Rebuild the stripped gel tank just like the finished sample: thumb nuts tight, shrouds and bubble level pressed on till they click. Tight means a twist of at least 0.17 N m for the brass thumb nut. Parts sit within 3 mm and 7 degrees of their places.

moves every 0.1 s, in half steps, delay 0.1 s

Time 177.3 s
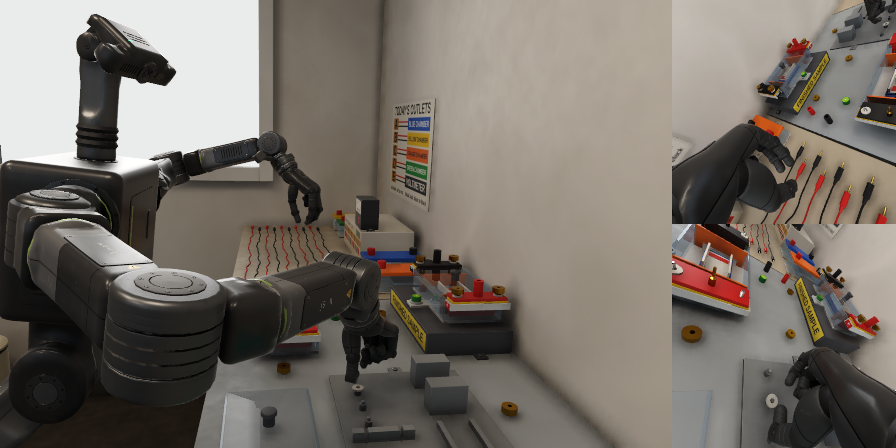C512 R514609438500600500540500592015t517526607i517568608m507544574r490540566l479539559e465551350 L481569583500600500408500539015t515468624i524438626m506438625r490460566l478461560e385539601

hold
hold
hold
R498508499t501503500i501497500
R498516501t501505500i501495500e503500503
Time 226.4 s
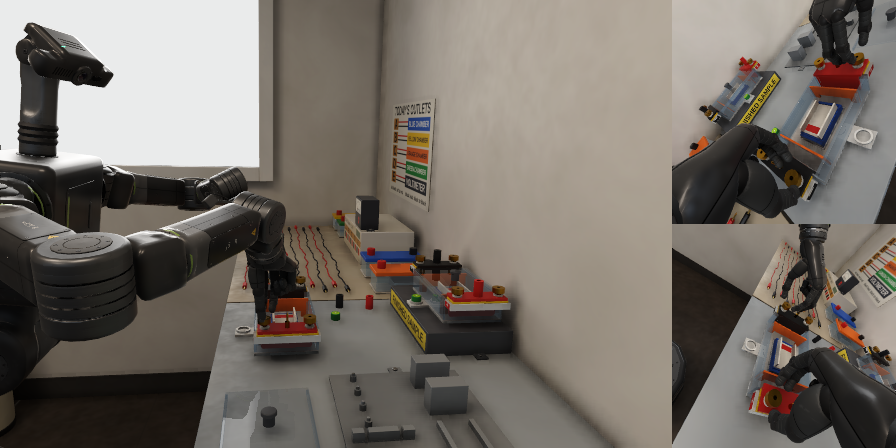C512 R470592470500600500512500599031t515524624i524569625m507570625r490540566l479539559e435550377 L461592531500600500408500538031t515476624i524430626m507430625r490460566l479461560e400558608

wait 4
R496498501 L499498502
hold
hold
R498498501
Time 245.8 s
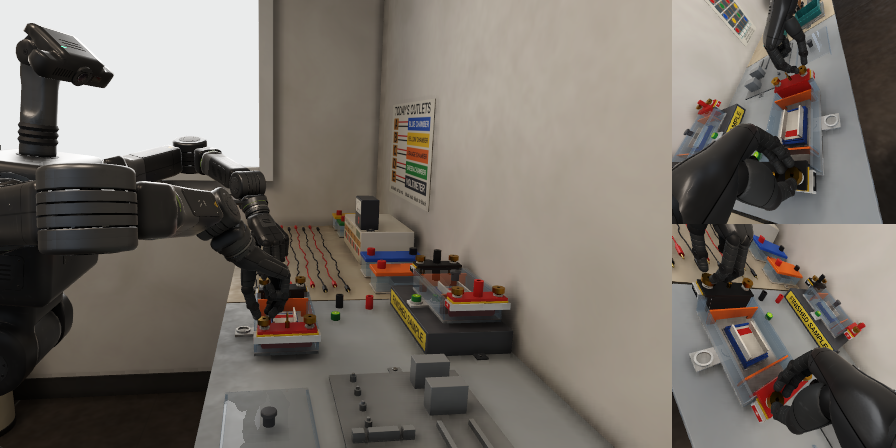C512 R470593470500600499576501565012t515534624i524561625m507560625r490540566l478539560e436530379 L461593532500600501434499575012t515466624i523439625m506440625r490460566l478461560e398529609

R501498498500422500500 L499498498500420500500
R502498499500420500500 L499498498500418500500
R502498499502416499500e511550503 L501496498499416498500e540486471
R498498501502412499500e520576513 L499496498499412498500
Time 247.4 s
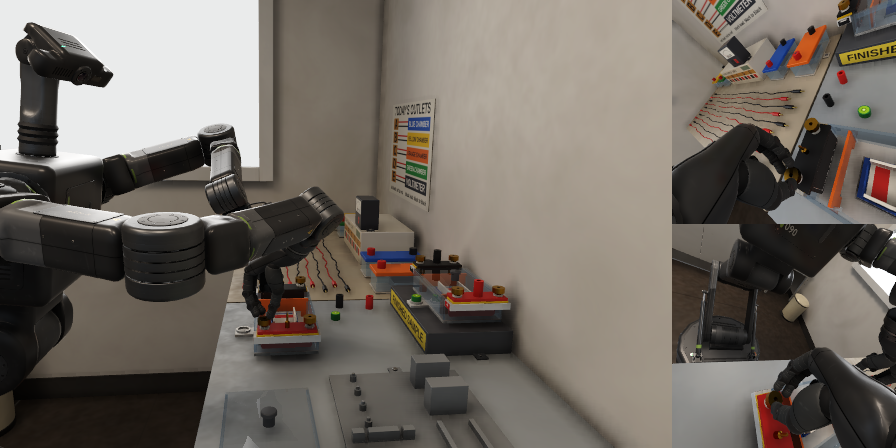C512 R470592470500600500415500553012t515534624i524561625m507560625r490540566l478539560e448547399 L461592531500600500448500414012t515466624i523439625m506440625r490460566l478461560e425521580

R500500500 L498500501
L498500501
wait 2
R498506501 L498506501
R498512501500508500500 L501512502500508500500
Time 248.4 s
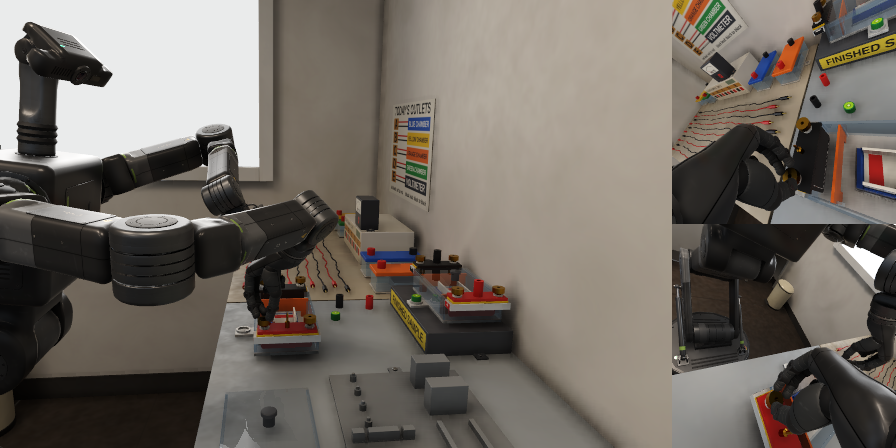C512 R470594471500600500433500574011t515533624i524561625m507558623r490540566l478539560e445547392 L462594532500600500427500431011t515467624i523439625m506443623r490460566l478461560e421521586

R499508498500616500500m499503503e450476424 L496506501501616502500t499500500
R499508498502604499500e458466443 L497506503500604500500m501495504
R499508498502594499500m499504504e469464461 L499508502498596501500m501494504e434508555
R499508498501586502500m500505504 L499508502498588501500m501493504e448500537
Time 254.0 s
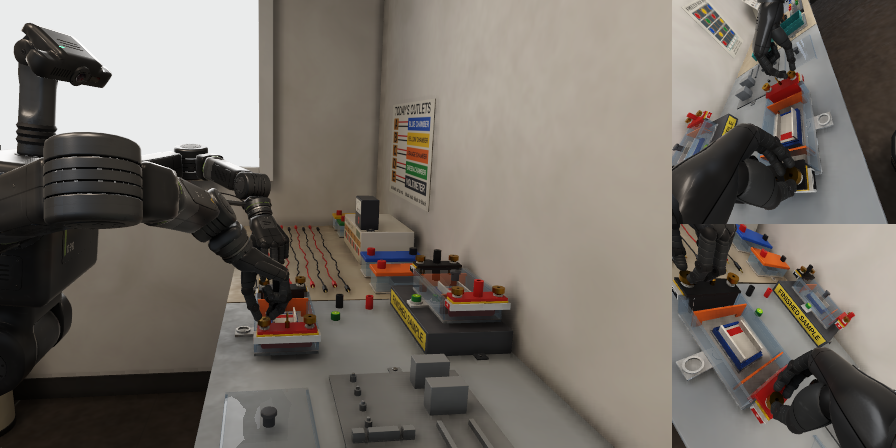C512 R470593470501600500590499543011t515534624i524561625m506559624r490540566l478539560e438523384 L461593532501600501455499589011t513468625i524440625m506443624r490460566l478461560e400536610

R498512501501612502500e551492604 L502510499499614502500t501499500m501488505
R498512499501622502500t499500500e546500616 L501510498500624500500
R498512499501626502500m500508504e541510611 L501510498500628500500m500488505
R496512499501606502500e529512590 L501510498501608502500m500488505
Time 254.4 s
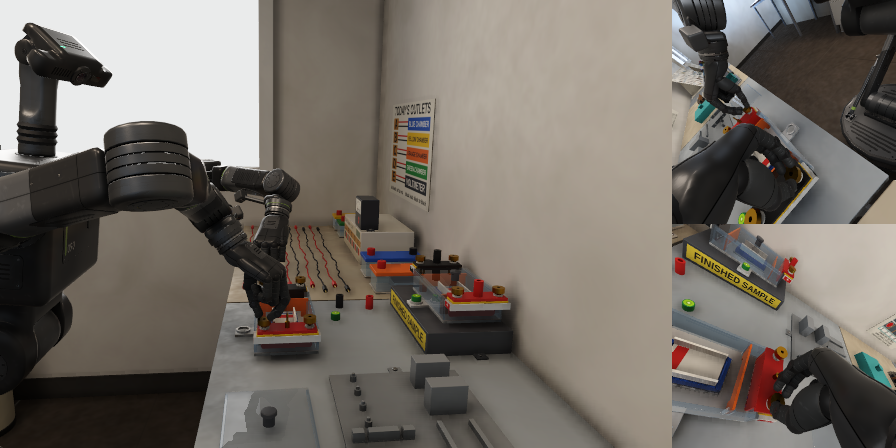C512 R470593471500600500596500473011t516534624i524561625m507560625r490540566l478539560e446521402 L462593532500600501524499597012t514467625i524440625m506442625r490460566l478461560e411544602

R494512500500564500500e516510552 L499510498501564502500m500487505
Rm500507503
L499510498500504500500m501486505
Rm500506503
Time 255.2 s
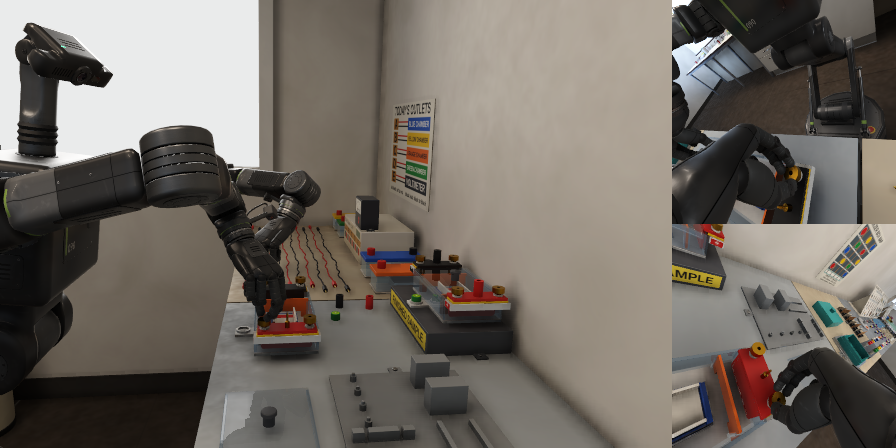C512 R470593471501600499573499431013t515534624i524561625m507562626r490540566l478539560e450522414 L462593532500600500567500574012t514467625i524439625m506441625r490460566l478461560e420545592

R497500497502494501500 L497498497500496500500m501485506
R497500497502458501500m499504502 L497496497500460500500
R496500495502414501500m499503501 L497498497499414498500
R496500495504384501500m500503501e467496393 L496500499499382498500m500502499e421496575
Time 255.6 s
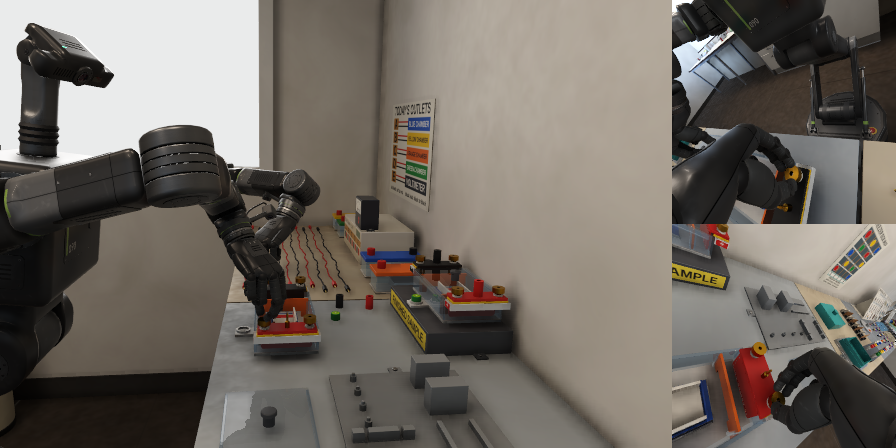C512 R470593471500600499578500438012t515534624i524561625m506562627r490540566l478539560e449521412 L462593532500600501561500579016t514467625i524440625m507431629r490460566l478461560e419545594

R497500497504376499500m500502501 L496496499499376498500m499511496
R497498497504382499500m501497498 L498496499498384499500m499512496e426474555
R497498497501390498500m500496498 L499496498498392499500m499508497
R498498499501400498500e455502425 L499498498498402499500e454462527
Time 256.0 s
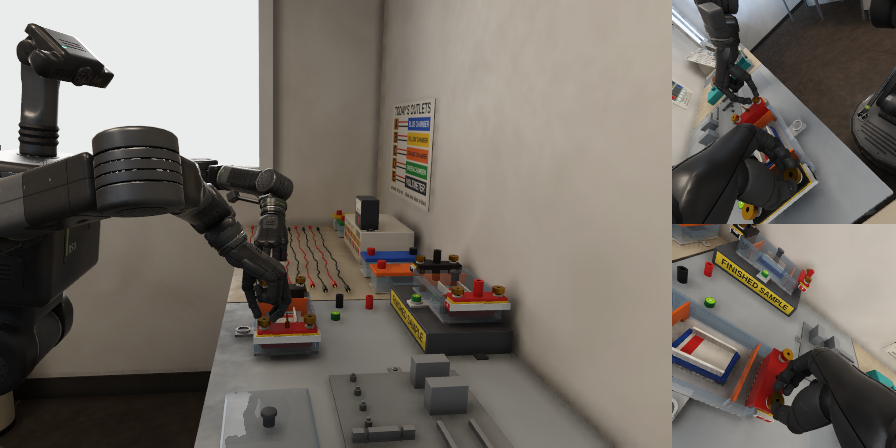C512 R470593471499600499600501509013t515534624i524561625m506564627r490540566l478539560e442522392 L461593532500600501488499599014t515467625i524440625m506436627r490460566l478461560e404542607

R498498501502408499500 L498498499499408498500
R498498499502412501500e469494461 L498498499499414498500
R498498499504416501500 L498498499500418500500
R499496498504422499500 L498498499498422501500
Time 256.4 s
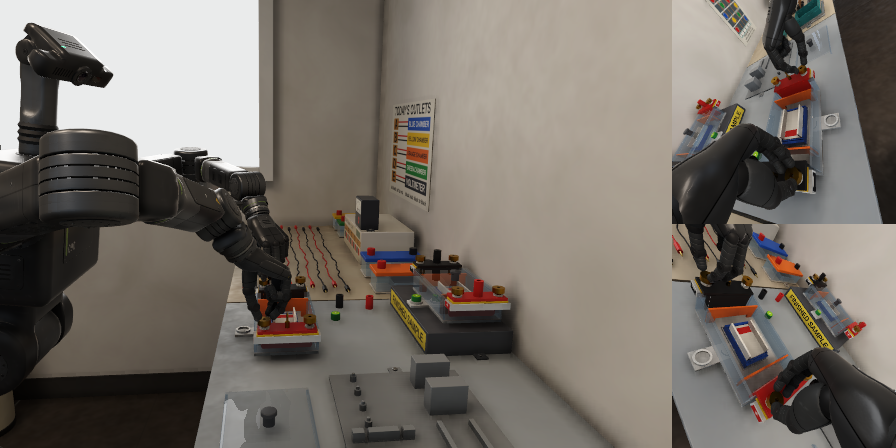C512 R470593470499600498575502566012t515534624i524561625m506561626r490540566l478539560e435523381 L461593532500600501433499574012t515467625i524440625m506439626r490460566l478461560e398536611

R500498500503426497500 L499500498500424500500e522492488
R502498499501426498500 L500498500499426498500
R500498500502422499500e515582496 L500498500499422498500
R498496501500414500500e525600510 L500498500500414500500
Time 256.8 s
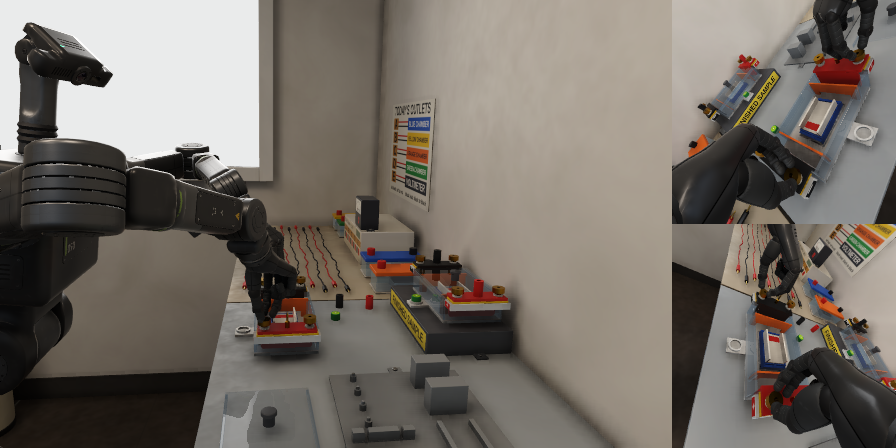C512 R470593470500600500534500594012t515534624i524561625m506561626r490540566l478539560e434526378 L461593532500600500405500533012t515467625i524440625m506440625r490460566l478461560e401534609

R496500499500406500500e533600528 L499498498500406500500
R498500499500392500500 L499500496500394500500
R500498500502382499500 L499498498500382500500e589488409
R499498502502374499500 L498500499501374502500e586476398
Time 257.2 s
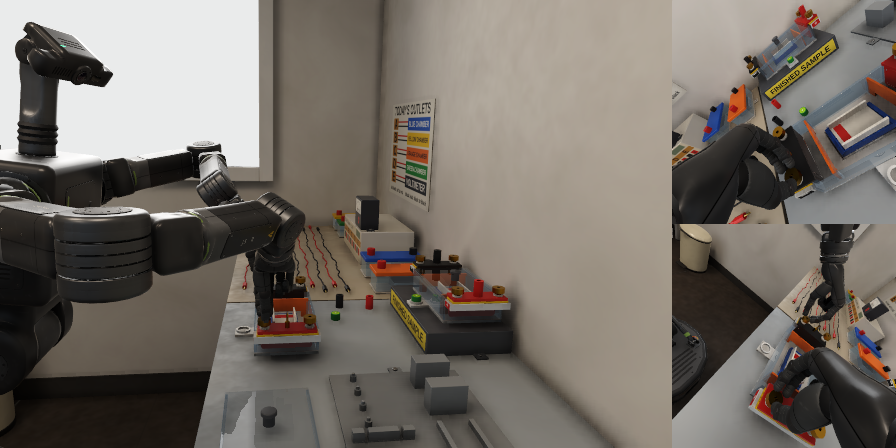C512 R470593470500600499474501597012t515534624i524561625m506561626r490540566l478539560e440543382 L462593532500600500404500473012t515467625i524440625m506440625r490460566l478461560e412532599

R499500502500384500500 L498500499502384501500e568454401
R498504501500422500500 L496506499502422501500e541464431
R498510499499478498500 L496512499502476499500
R495510497498544499500m501500500 L494512500501544502500
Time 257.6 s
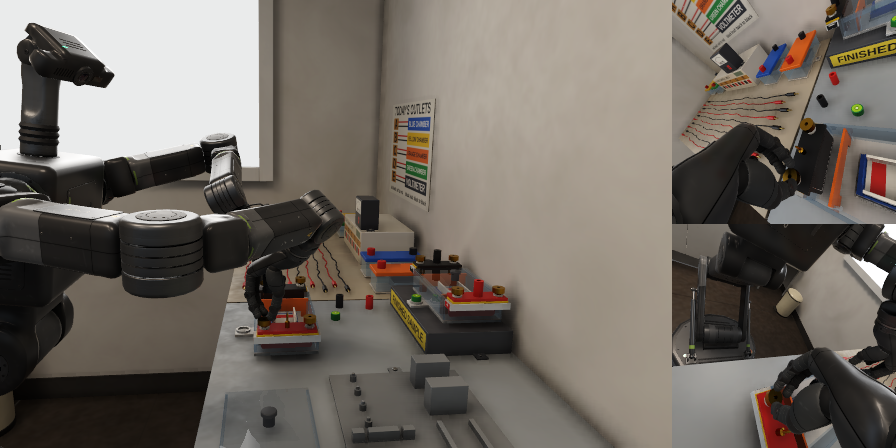C512 R471594471499600501417499555012t515534624i524561625m506561625r490540566l478539560e448546399 L462593531501600500446501416012t515467625i524440625m506440625r490460566l478461560e425525582

R497510497498594499500 L494510500499594502500
R499508498498622501500i500501501e451492405 L496510499499622504500m501498501
R499508498500624500500e446480409 L496510501499624502500
R498508499500616500500i500502502 L496508501501616502500t499500499m501497502
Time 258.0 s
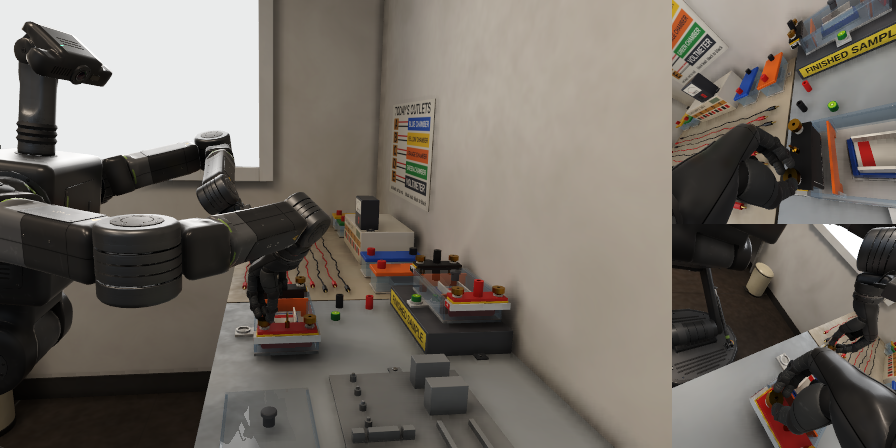C512 R470594471500600500450500587012t514533625i524559624m507561625r490540566l478539560e443546388 L462594531501600501414501449011t516466625i524440625m506441624r490460566l478461560e418525592

R498508499500604500500t502501500i500503502 L496508501500604500500
R498508499502594499500 L498508501500594500500m500497503
R498508499502588499500t503501500i501505502 L498508501499590502500t499501500m500496503
R496510499500584500500e489468491 L498508501499586502500m500495504e462504529
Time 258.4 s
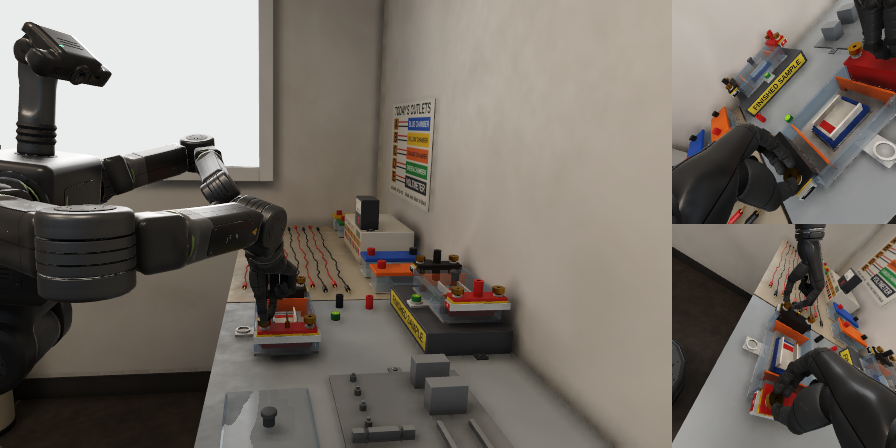C512 R470594470500600500519500598011t514533625i523557625m507561625r490540566l478539560e435540377 L462594532501600501401500517011t516466624i524440625m506442623r490460566l478461560e404528605

R496510499500582500500i501506502e499470502 L498508501499584502500t499501500m501494504e474500518
R496510501500580500500i501507501e510480514 L499508502498580501500
R496508501500580500500t502501499 L499508502498578501500m501493504
R499508502500580500500t502501499i501507501 L501510502498578501500m501492504e505540505
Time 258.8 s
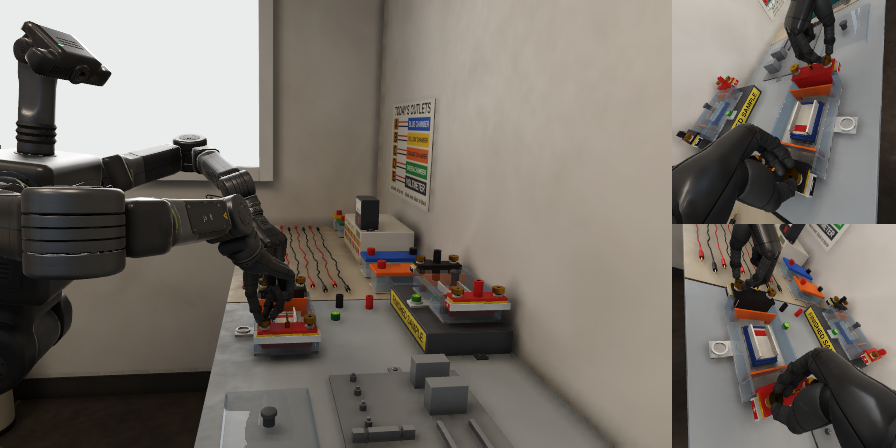C512 R470594470500600500566500575011t515533625i523558626m507561625r490540566l478539560e434535376 L461594532500600501424499565011t515467624i524440625m506442624r490460566l478461560e398528609

R497506503502584499500i500501500m499499500 L500508500499584502500t500499501e522562496
R497504503502588499500i500497499 L500508500499590502500m501491505e536572486
R497504505502596499500i499496499 L500508500499598502500m501490505
R499504504500610500500 L500508500498610501500m501489505
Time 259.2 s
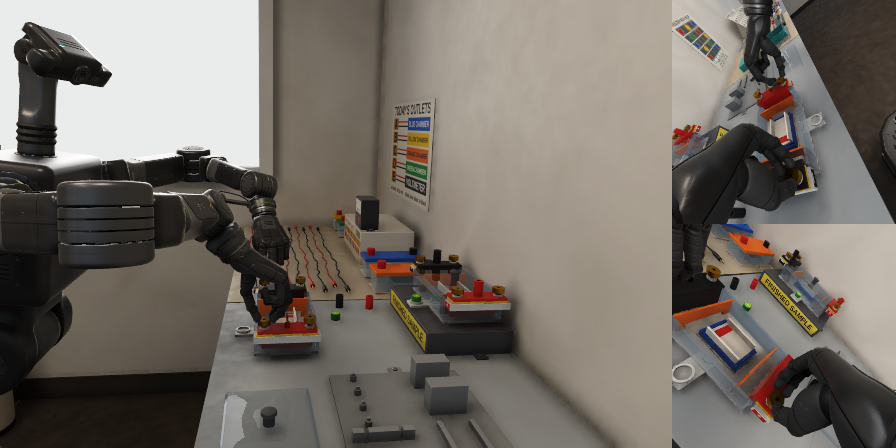C512 R470594470500600500596500530014t514533624i524564626m506561626r490540566l478539560e440534384 L462594532500600501468499595011t515467625i524440625m506443624r490460566l478461560e402538608

R499504504500620500500t503502501e552498614 L500510500498622501500m500489505
R497504505500624500500t504502501i500498500e541466626 L500510500498626501500t500500499m500488505
R497502505499610498500e524438610 L500506500499612502500
R499496502499568496500t505502500m501499499e507440573 L499500498501568502500m501487506
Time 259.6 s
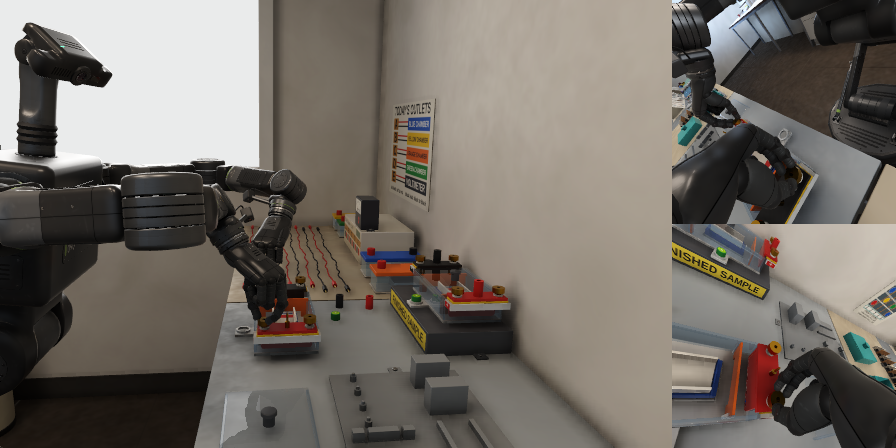C512 R470594470499600500590501456013t513533624i524562626m506561626r490540566l478539560e449532404 L462594532501600501542499591010t515466625i524440625m506442624r490460566l478461560e415543598

R501492502501510498500 L499496498500510500500
R498492501502446499500t504502500i500498499e485480461 L498496499499446498500m501487505
R496496499502402499500i500500499m500498499e474496414 L496500499499402498500e437496565
R495496497502378499500t498499500i500501500m500498499 L496502499499378498500
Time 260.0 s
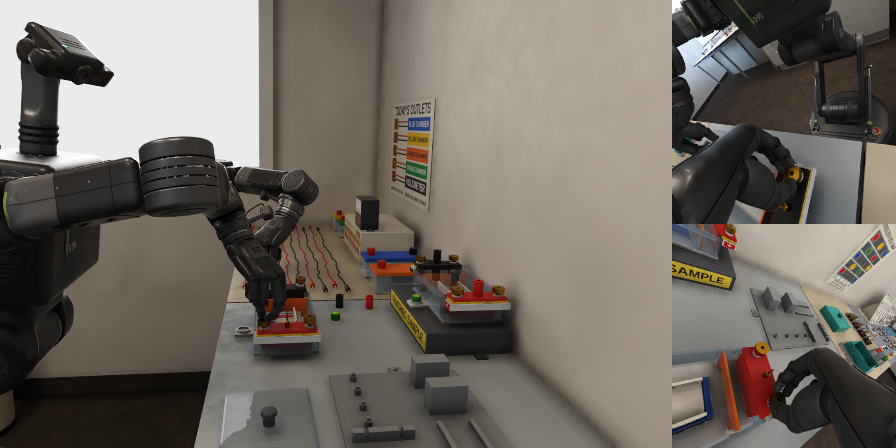C512 R470593471499600500582501443011t518535624i524560625m507561625r490540566l478539560e449524410 L462593532500600501556499583012t515466624i524440625m507438627r490460566l478461560e418543595

R497496497502378499500m500497499 L497502497499376498500m500494502
R499498496501390498500t497499500e451514397 L499496496498388499500m499507497e432468548
R499500496499400498500m500499500 L499496498498398499500m499510496
R499498498500408500500m500501501 L500496500498408499500t500500501
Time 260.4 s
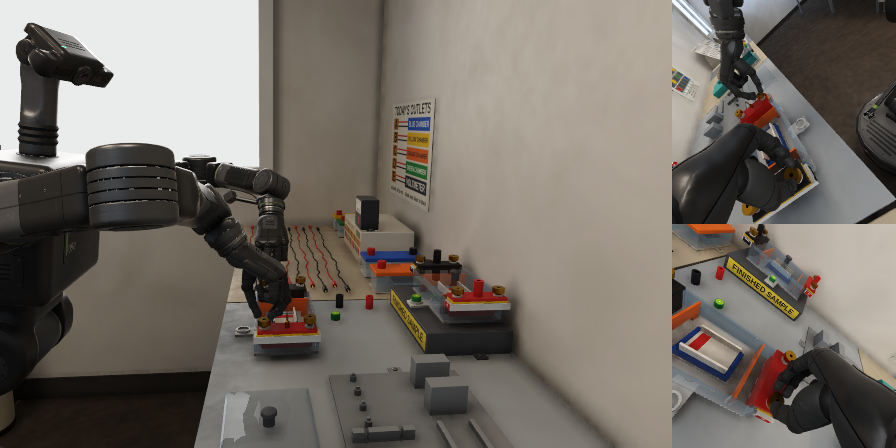C512 R470593471499600500599501516011t516534624i524561625m507559624r490540566l478539560e442526389 L461593532500600502482498598016t515466624i524440625m507431629r490460566l478461560e404540607

R499500498500414500500 L498498499498414499500m500504498e474466511
R499500498502418499500 L498498499498418499500
R499500498502420499500 L498498499500420500500e498468499
R499498498502422499500 L498498499500422500500
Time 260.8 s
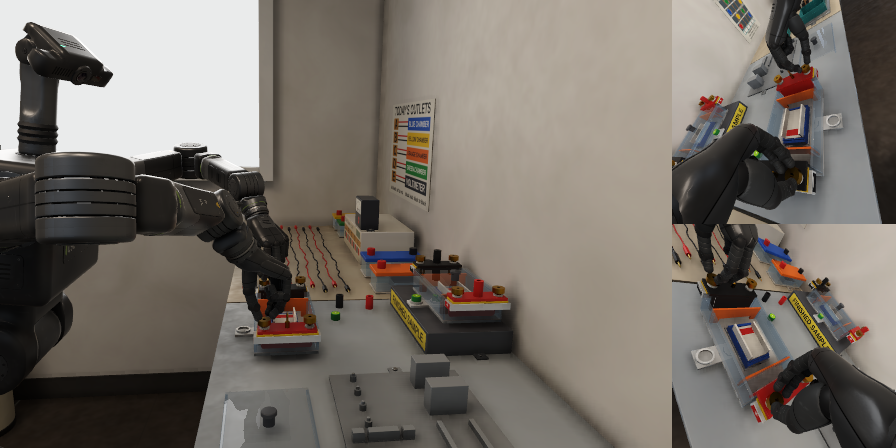C512 R470593470500600499573501569011t515534625i524561625m507559625r490540566l478539560e435528378 L461593532500600501431500572012t515466625i524440625m506439625r490460566l478461560e398533610

R502498499500422500500 L499498498500422500500
R500498500500422500500m500501500e510546499 L499498498499420498500e532490475
R498498501500416500500e519576509 L500498500499414498500
R498500499502410499500e527592522 L499498498500410500500
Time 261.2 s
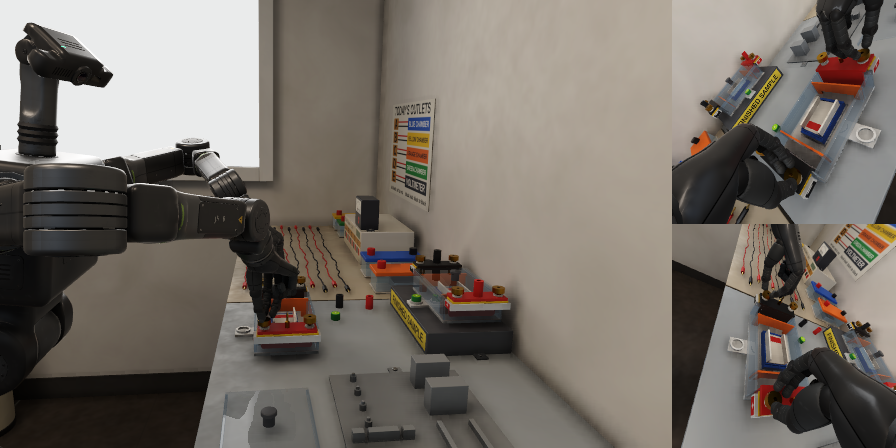C512 R470593470500600499530501595011t515534625i524561625m507560625r490540566l478539560e434532377 L461593532500600500404500528012t515466625i524440625m506440625r490460566l478461560e401530608

R498500499502400499500e537578544 L499498498500400500500
R500500500500388500500 L499498498500388500500
R498498501500378500500 L499498498500380500500e586490406
R496498501500374500500 L498500499501374502500e580488399
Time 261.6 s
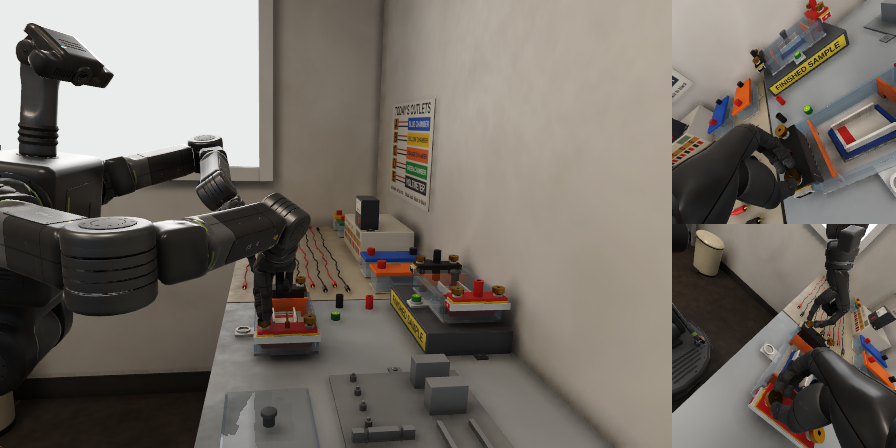C512 R471593470500600500467500594012t515534625i524561625m506561625r490540566l478539560e441546384 L462593532500600500406500465012t515466625i524440625m506440625r490460566l478461560e414528597

R496498501500396500500 L498498499502398501500e558480416
R498498501499442498500 L496498499502442501500
R498498501
hold
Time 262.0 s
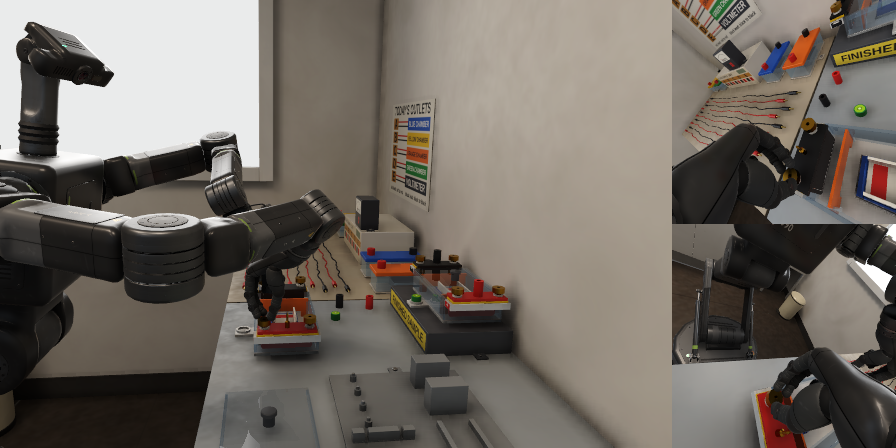C512 R470593470499600501417499556012t515534625i524561625m507560625r490540566l478539560e448547399 L462593531500600500445500417012t515466625i524440625m506440625r490460566l478461560e425525582

hold
R500506500 L500506500
R500512500500508500500 L500512500500508500500
R498512499500548500500 L500512500500546500500e481500530
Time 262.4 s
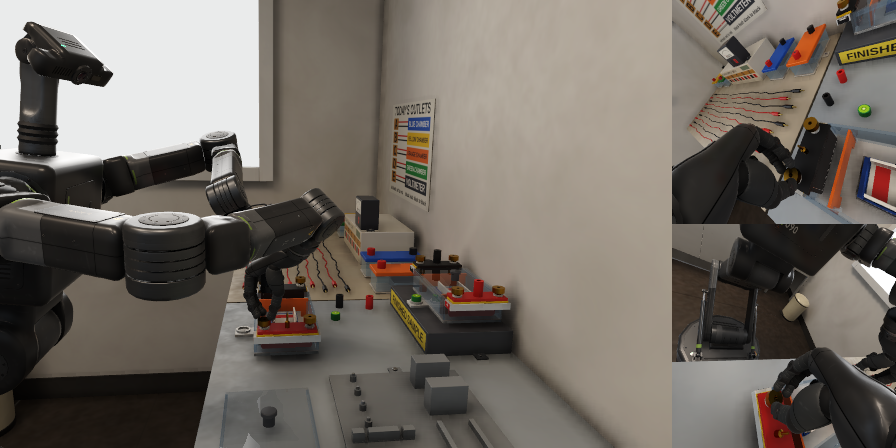C512 R470593470500600500415500553012t515534625i524561625m507560625r490540566l478539560e448547399 L462593531500600501448500415012t515466625i524440625m506440625r490460566l478461560e425525581

R499510498500592500500 L498510501498590501500e454494560
R499510498498618501500m500502502 L498508501499618502500m500498502e431498587
R499510498498624501500 L498508501499626502500t500500499e418506593
R499508498500614500500m500503503 L498508501500616500500m501496503
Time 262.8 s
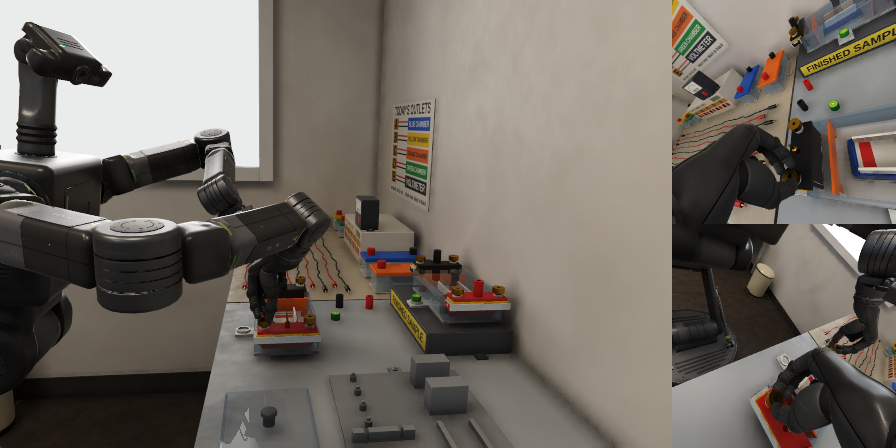C512 R470594471500600500449500586011t515533625i524560625m507559623r490540566l478539560e443547388 L462594532500600500415500447011t515467625i524440625m506442623r490460566l478461560e418524591

R498508499502604499500e460468445 L496508501500604500500
R498508499501594502500e471464462 L496508501500594500500m501494504e436510555
R498508499501588502500t501501499m499505504 L498508501499588502500t499499500e445498536
R498510499501584502500 L499508502499586502500m501493505e459496526
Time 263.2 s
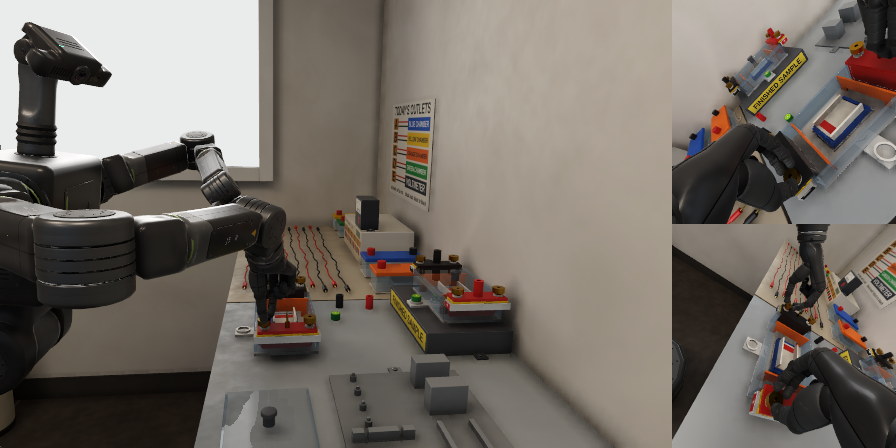C512 R470594471501600500517500599011t514533625i524560625m506558624r490540566l478539560e435541377 L462594532500600501401500515011t516467624i524440625m506443623r490460566l478461560e404526604

R498510499501582502500m500506504e498478501 L499508502498582501500e474500518
R498510499501578502500m500507504e508484512 L499508502498578501500t498500500m501492505
R498510499499576502500 L501510502498574501500m500491505e496524509
R498510499498574501500m500508504 L500510500500574500500m500490505e505552509
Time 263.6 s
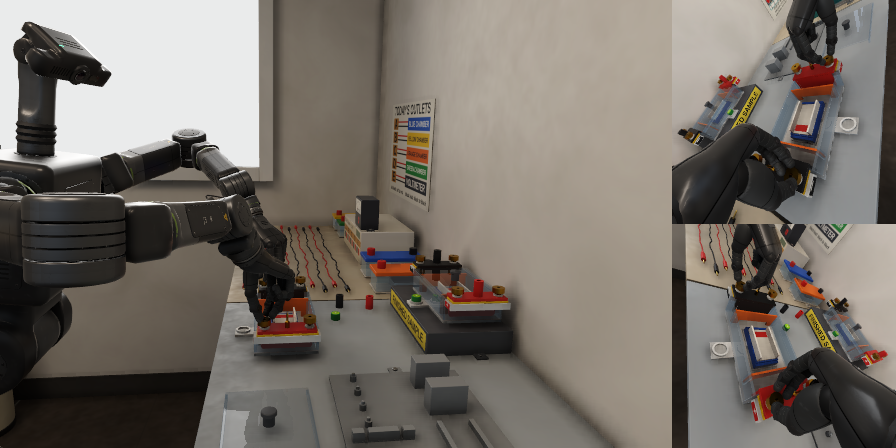C512 R470594471500600500565499576010t515534624i524560625m506558624r490540566l478539560e434537376 L461594532500600501423500564010t515466624i524440625m506443624r490460566l478461560e399525608

R499510498499580502500t500500501 L500508500500580500500m500489505e514576506
R499512498501590502500m501508504 L501508502501590502500m501488506e529588494
R499512498501598502500 L502510501499598502500t500500501m501487506e548574477
R499512498499608502500 L502510499499610502500t501500500m501486505
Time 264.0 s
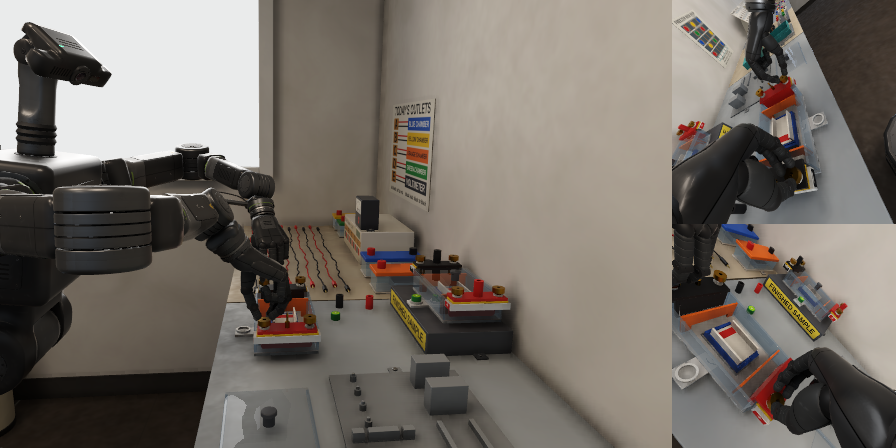C512 R470593471500600500594499533011t515534624i524560625m506559625r490540566l478539560e440536383 L462594532501600501465499594010t514467624i524440625m506443624r490460566l478461560e401536609

R499512498499620502500 L501510498501620502500t501500500m501486505
R498512499499626502500e545482620 L501510498501626502500m501486505e585520425
R498510499501616502500m500507504e529450612 L501508496501616502500m501486505e578508423
R496504499499578502500m500507504e514450573 L499502496501578502500m500486505
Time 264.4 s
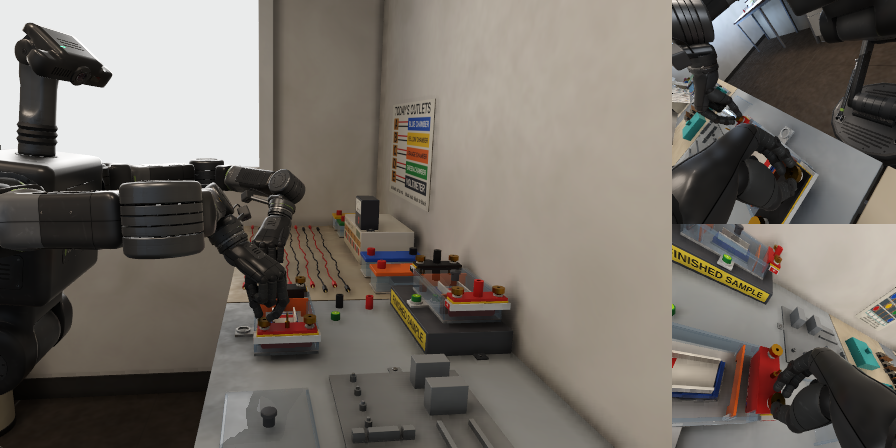C512 R470593471501600501592500460012t515534625i524560625m506560625r490540566l478539560e449535403 L462594532501600500538499592011t515467624i524439626m506442625r490460566l478461560e414543599

R495500497499524502500 L497498497501526502500m500486505
R495500495501458502500 L497496497502458499500m500486505
R496500495502408499500e475488422 L495498495502408499500e442494559
R496502495502382499500m500505502 L495500497500380500500m500497501
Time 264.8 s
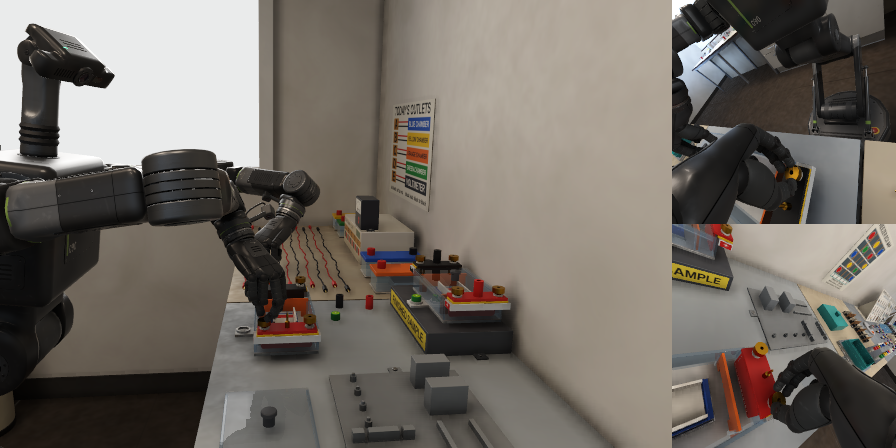C512 R470593471500600500580500440012t515534625i524560625m506562626r490540566l478539560e450528410 L462593532500600500559500581015t515467624i524440626m506434628r490460566l478461560e418543595

R497500497500376500500m500501500 L496498499499376498500i500499500m500509497e420482565
R497498497500382500500m500495497 L498498499499386498500m500511496
R497498497502394499500m500494497e449510406 L498496499498396499500m500508497e442468537
R497498497502402499500 L498498499498404499500m500504498
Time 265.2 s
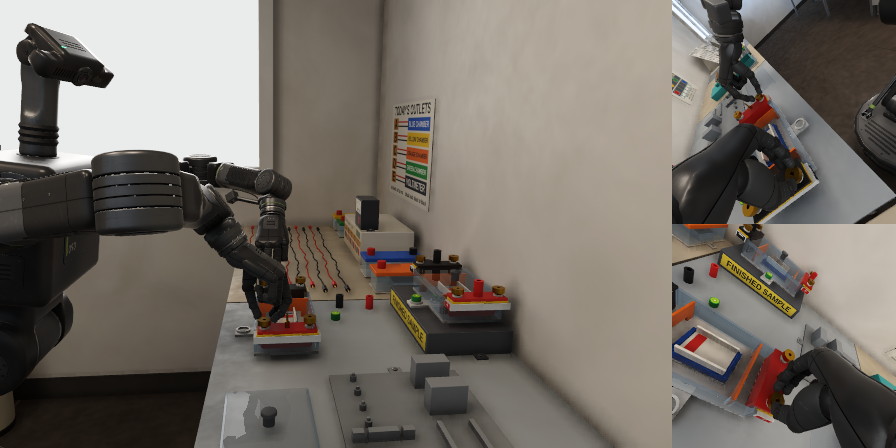C512 R470593471499600499599501513014t515534625i524560625m506565627r490540566l478539560e443528390 L462593532500600502485498599014t515467624i524440625m506436627r490460566l478461560e404540607

R498498499502410499500 L498498499498412499500
R499498498502416499500 L497500497500418500500
R499500498502420499500e478500471 L498498499500420500500
R499498498502420499500 L498498499500420500500e514496490
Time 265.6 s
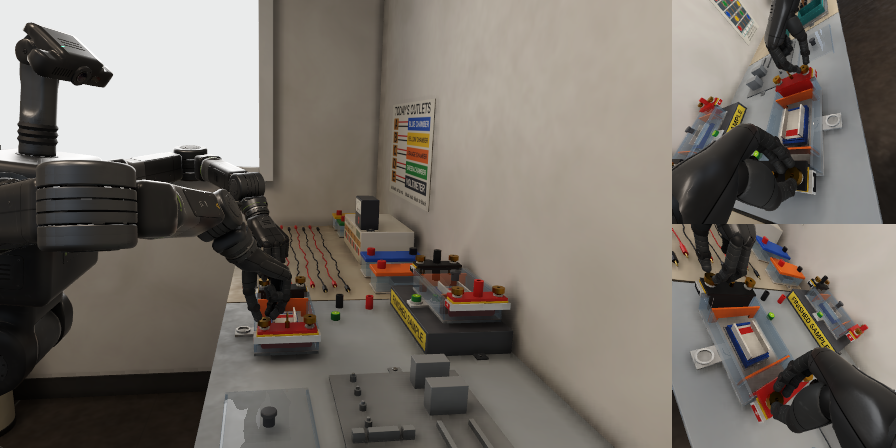C512 R470593470499600499574501567012t515534625i524560625m506561626r490540566l478539560e435530378 L462593532500600501432500573012t515467624i524440625m506440625r490460566l478461560e398535611

R500498500502420499500 L499496498499420498500
R500500500502420499500e508544500 L500500500500418500500
R500496500502414499500e518558512 L502498499500414500500
R498498499502408499500 L499498498499408498500
